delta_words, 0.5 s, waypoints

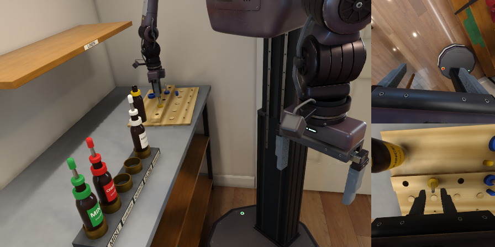R -191 523 1257, 0 100 0, 10 0 99, 30. L 180 340 373, 0 100 0, -61 0 79, 110. Base. Camera 637, -6 49 87, 99 11 0

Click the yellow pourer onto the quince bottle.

R left 1 down 50 tipaway 0 L left 2 B500500500
